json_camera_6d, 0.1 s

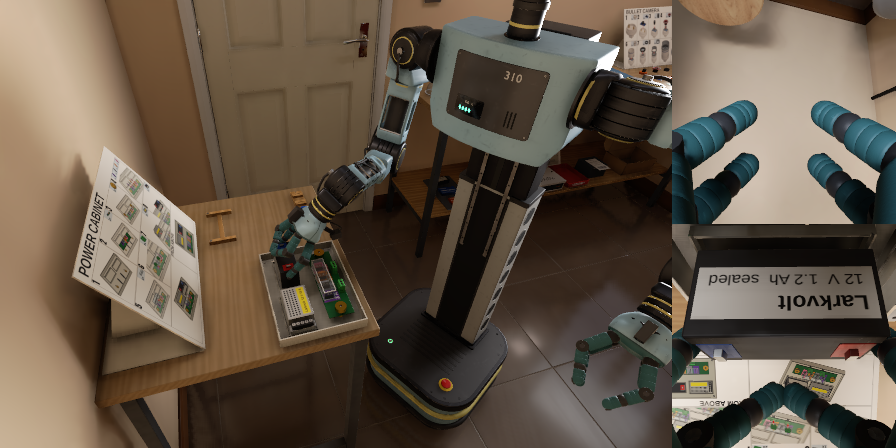R -128 69 936, -67 68 30, 30 61 -73, 90, tips 19 -52 131, 19 54 131, -19 6 124, -19 -6 125. L 395 251 622, -64 77 6, 58 53 -62, 30, tips 19 23 131, 19 -23 131, -19 -24 131, -19 23 131. Base. Camera 733, 2 -77 -64
{"right": {"position": [-0.128, 0.069, 0.936], "rotation": [0.684, 0.395, 0.613, 0.301, 0.613, -0.730], "gripper": 0.090, "thumb": [0.019, -0.052, 0.131], "index": [0.019, 0.054, 0.131], "middle": [-0.019, 0.006, 0.124], "ring": [-0.019, -0.006, 0.125]}, "left": {"position": [0.395, 0.251, 0.622], "rotation": [0.508, 0.363, 0.781, 0.578, 0.529, -0.622], "gripper": 0.030, "thumb": [0.019, 0.023, 0.131], "index": [0.019, -0.023, 0.131], "middle": [-0.019, -0.024, 0.131], "ring": [-0.019, 0.023, 0.131]}, "base": [0.000, 0.000, 0.000]}

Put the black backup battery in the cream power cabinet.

{"right": {"position": [-0.128, 0.069, 0.936], "rotation": [0.693, 0.389, 0.607, 0.302, 0.608, -0.734], "gripper": 0.075, "thumb": [0.018, -0.034, 0.131], "index": [0.019, 0.024, 0.131], "middle": [-0.019, 0.025, 0.131], "ring": [-0.019, -0.026, 0.132]}, "left": {"position": [0.395, 0.252, 0.622], "rotation": [0.509, 0.363, 0.781, 0.578, 0.529, -0.622], "gripper": 0.030, "thumb": [0.019, 0.023, 0.131], "index": [0.019, -0.023, 0.131], "middle": [-0.019, -0.024, 0.131], "ring": [-0.019, 0.023, 0.131]}, "base": [0.000, 0.000, 0.000]}
